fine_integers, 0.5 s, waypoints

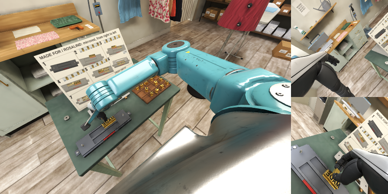R 425 -38 65, -12 -3 -99, 97 22 -12, 13, tips 15 33 124, 24 61 125, 7 61 125. L 504 353 420, 0 0 -100, -100 0 0, 96, tips 15 12 123, 21 -106 124, 4 -106 125. Base. Head -38 52. Camera 120 -46 519, 49 -38 -79, -61 -79 0
42529,-3840,6534,-19070,-23955,1501,1345,1526,3253,12396,2397,6077,12519,654,6117,12513,50380,35277,41966,22221,-22205,-10,9600,1523,1199,12310,2117,-10566,12424,412,-10620,12530,0,0,0,-6603,9061

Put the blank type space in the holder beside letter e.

40926,-613,6228,-20446,-22573,1581,80,1605,4167,12153,2305,5664,12383,600,5746,12353,50391,35213,41982,22225,-22216,-25,9600,1523,1199,12310,2117,-10566,12424,412,-10620,12530,-14,-7,-1,-6581,9054
